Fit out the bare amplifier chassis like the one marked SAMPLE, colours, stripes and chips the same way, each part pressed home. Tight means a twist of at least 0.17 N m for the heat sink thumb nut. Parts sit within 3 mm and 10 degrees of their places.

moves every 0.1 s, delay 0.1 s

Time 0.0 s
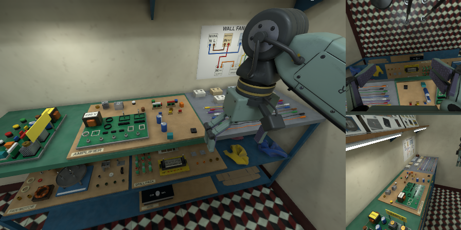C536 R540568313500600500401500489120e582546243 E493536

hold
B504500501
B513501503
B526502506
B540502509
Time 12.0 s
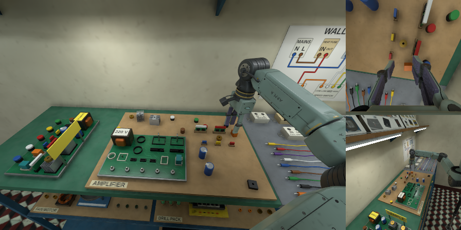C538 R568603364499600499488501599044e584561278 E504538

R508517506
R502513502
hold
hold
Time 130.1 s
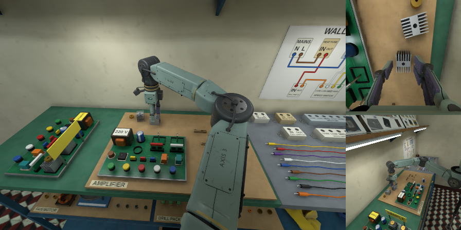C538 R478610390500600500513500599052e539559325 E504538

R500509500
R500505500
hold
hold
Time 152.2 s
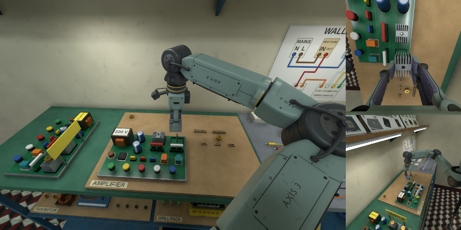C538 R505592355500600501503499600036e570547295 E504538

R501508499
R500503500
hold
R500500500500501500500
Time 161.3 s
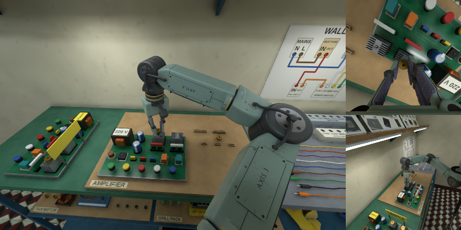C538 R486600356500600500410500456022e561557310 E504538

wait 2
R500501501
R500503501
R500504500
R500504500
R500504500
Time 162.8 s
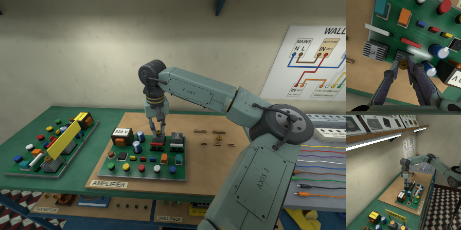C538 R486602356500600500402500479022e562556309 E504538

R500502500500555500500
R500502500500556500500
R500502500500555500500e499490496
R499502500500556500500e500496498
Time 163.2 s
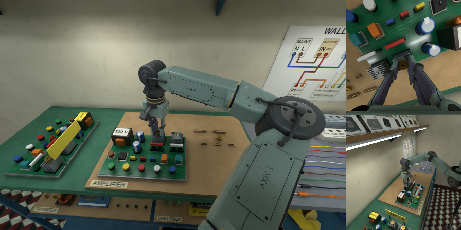C538 R486602356500600500416500555022e561549307 E504538

R499502500500555500500e501503501
R499502500500557500500e501503501
R499502500500555500500e500498499
R499502500500556500500e500501500
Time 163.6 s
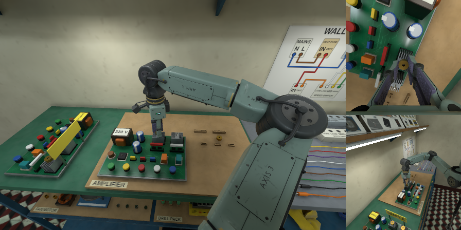C538 R486603355500600500484500599022e561549306 E504538

R499501500500555500500
R499501501500556500500e500502501
R499501501500556500500
R499501501500555500500e500501501
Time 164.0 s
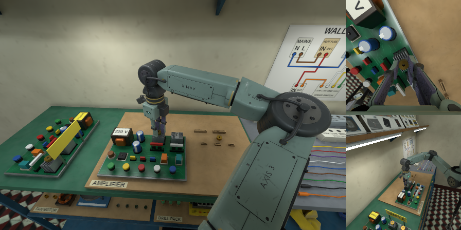C538 R486602355500600500562500578022e561548306 E504538

R499501501501554500500e501503501
R499501501501555500500e501505502
R499501501500556500500e500502501
R499501501500556500500e500497499
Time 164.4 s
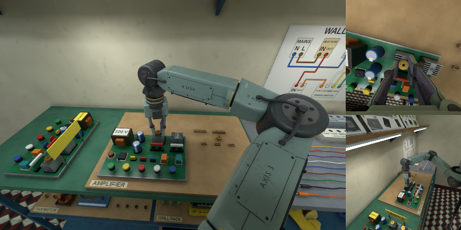C538 R485603355500600500600500509022e561549306 E504538

R499501501500556500500e500500500
R500501501500555500500
R500501501500555500500e501502500
R500501501500553500500e501502501
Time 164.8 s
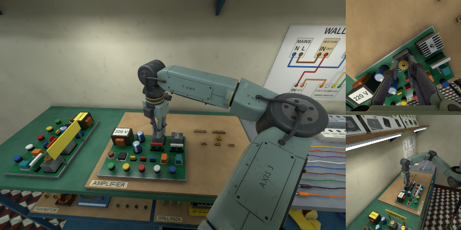C538 R485602356500600500573500432022e560547306 E504538

R500501501500549500500
R500501501501542500500
R500501501500525500500
hold
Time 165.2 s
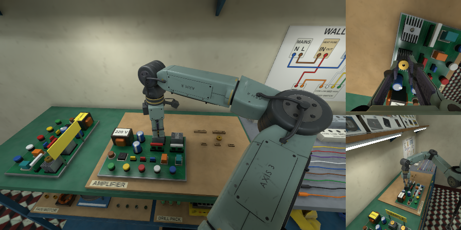C538 R485603356500600500510500400022e560545305 E504538

hold
hold
R500501501501500500511
hold
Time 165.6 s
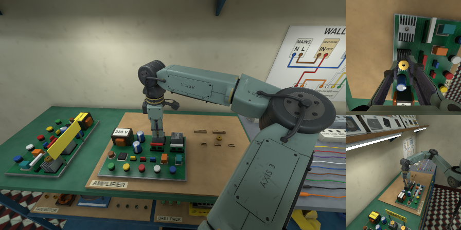C538 R485603356500600500502500400022e560544305 E504538

hold
hold
R500499499500490500500
R500499499500473500500
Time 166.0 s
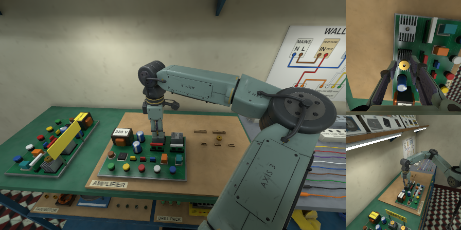C538 R485603356500600501502501400033e560544305 E504538

R500499500500459500500e503518507
R500500500500450500500
R500500500500446500500
R500500500500444499500
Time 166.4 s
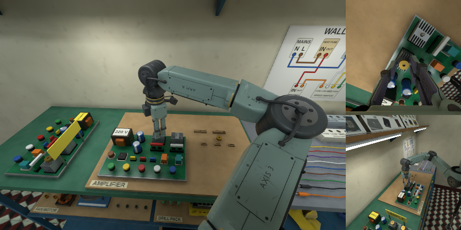C538 R485603356499600501554501416033e561550307 E504538

R500500500500444499500
R499500500500444500500
R500500500500445500500e500506502
R500501499500444500500e500501500
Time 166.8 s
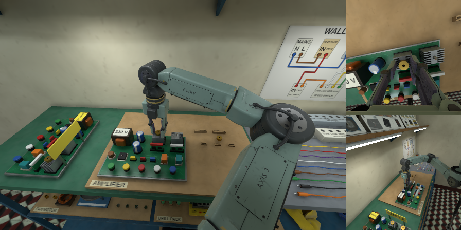C538 R485603356500600500599500484033e562557309 E504538

R500500499500445499500
R500500500500444500500e500499500
R500500500500444500500
R501500500500443500500e500501500
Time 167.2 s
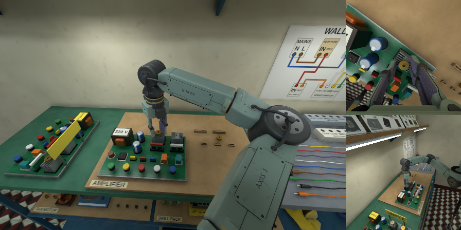C538 R485603356500600500579500562033e562558310 E504538

R500500500500445500500e500498499
R500500500500444500500
R500500500500444500500e500497499
R500501500500445500500
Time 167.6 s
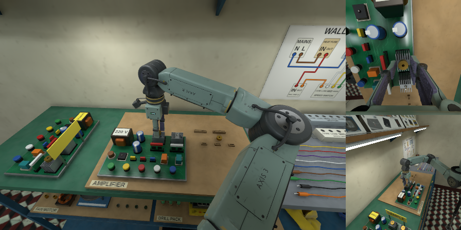C538 R485602356500600500506500600033e562559310 E504538

R501499500501445500500e501503500
R500500500500443500500e500497499
R500500500500444500500
R500500500500445500500e500497499
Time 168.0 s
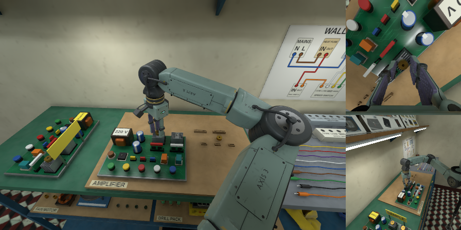C538 R485603356500600500429500571033e562558309 E504538

R500500500500446500500e500495498
R501500500501453500500
R500500500500466500478
R500500501500483499500
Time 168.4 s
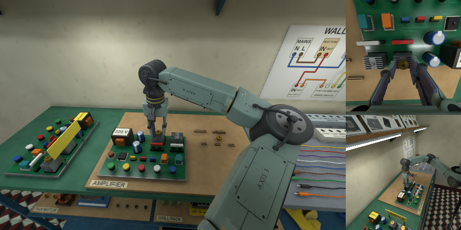C538 R486602356499600500400499502033e562558309 E504538

hold
hold
hold
hold
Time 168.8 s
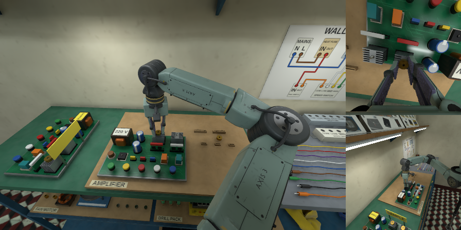C538 R486602356500600500401500487023e562559310 E504538

hold
hold
R500500500500510500500
R500500499500526500500
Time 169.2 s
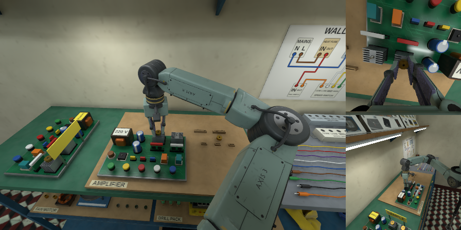C538 R486602356500600500401500487022e562559310 E504538

R500500499500541501500
R500500499500550501500
R500500499500554500500
R499500499500556500500
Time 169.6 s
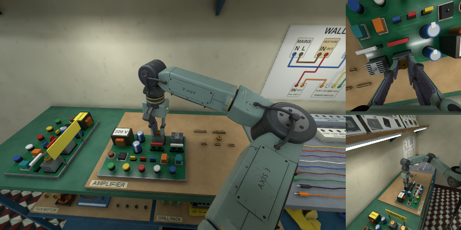C538 R486602356500600500409500541022e562555308 E504538

R499500499500557501500
R499500500500556501500e499491497
R499500500500556500500e499496499
R499500500500556500500e501503501
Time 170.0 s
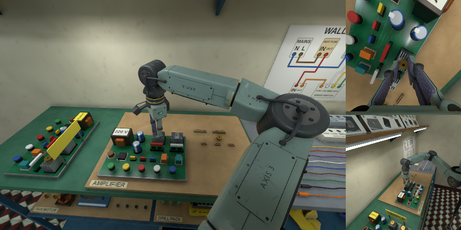C538 R486603356500600500469500595022e561548306 E504538

R499500500500555501500e500501500
R498500500500556501500e500499500
R498500501500555501500e500501501
R498500501500556500500e500502501
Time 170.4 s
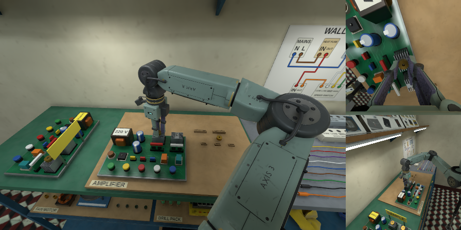C538 R486603355500600500550500587022e561548306 E504538

R499500501500556500500e500503501
R499500501500556501500
R499500501501556501500e500502501
R499500501501556500500
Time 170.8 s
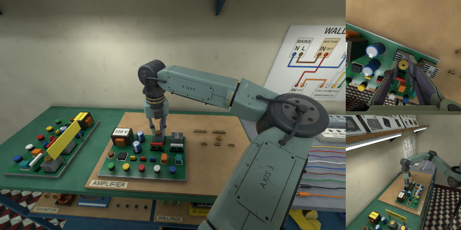C538 R486603355500600500598500521022e561547306 E504538

R499500502500556500500e500502501
R499500502500556500500e500501501
R500500502500555500500e501504502
R500501501500556500500e501501500
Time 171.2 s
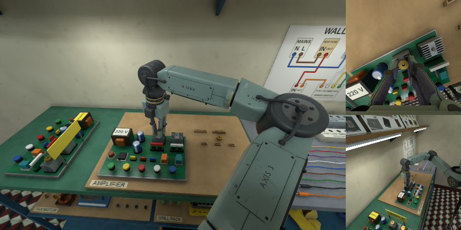C538 R485603355500600500581500441022e561548306 E504538

R500501501500553500500
R500501501500546500500e500500500
R500501501500535500500e502507502
R500500501500517500500
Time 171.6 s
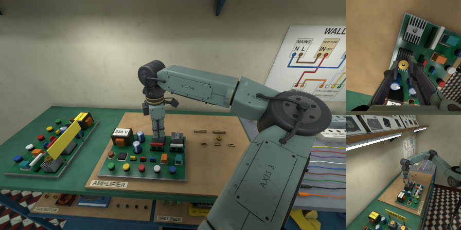C538 R485603356500600500517500401022e561547306 E504538

hold
hold
R501500501500500500511
hold
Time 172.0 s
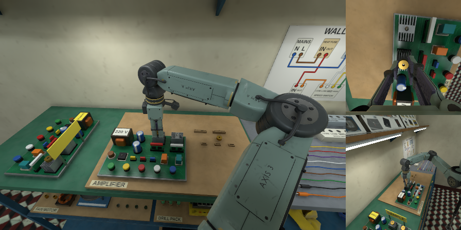C538 R485603356500600500502500400022e561548306 E504538

R500501500
hold
R500500500500497500500
R500499500500482500500
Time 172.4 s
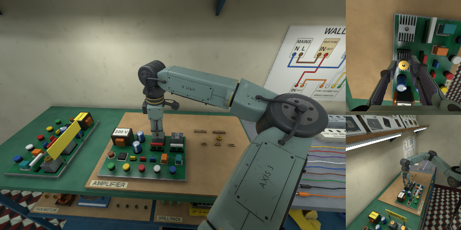C538 R485603356500600500502500400033e561548306 E504538

R500499500500465500500
R500500500500454500500
R500500500500448500500e502520507
R499500500500445500500
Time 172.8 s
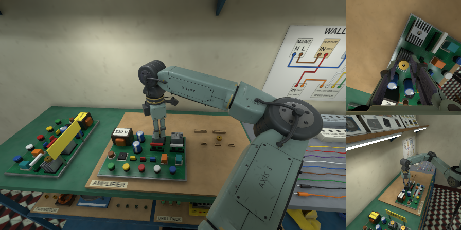C538 R486603356500600500546500411033e561552308 E504538

R499501500501444500500
R500501500501444500500e500501500
R500500499500444500500
R500499499500444499500e500503501
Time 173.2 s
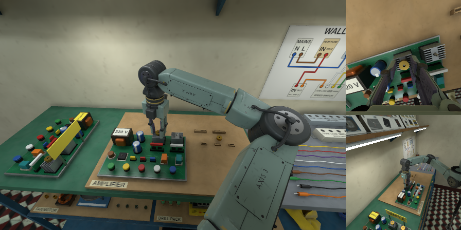C538 R485603356500600500596501473033e562558309 E504538

R500500500500444500500e500497499
R500500500500444500500
R501500500500445500500e500497499
R500501500500444500500e500498499
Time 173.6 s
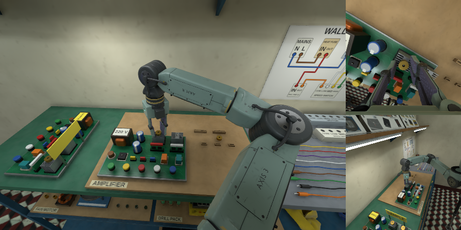C538 R485603356500600500584500554033e562558310 E504538

R500500500500444500500e500500500
R500500500500443500500e500497499
R500500500501444500500
R500500499501444500500e500501500
